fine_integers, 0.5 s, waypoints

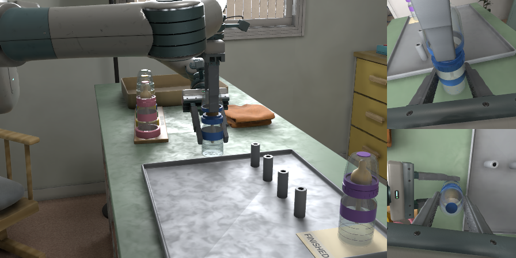R 609 -158 141, 0 0 -100, -17 -99 0, 53. L 609 -163 51, -13 -86 -50, -99 15 0, 56. Base. Camera 259 -1221 442, 26 91 -31, 96 -28 -2
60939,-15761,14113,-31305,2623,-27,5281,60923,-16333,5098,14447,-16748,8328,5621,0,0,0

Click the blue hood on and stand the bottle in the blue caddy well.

61007,-15726,12651,-31301,2618,-51,4141,60928,-16342,5090,14438,-16760,8345,4961,-1,5,-4
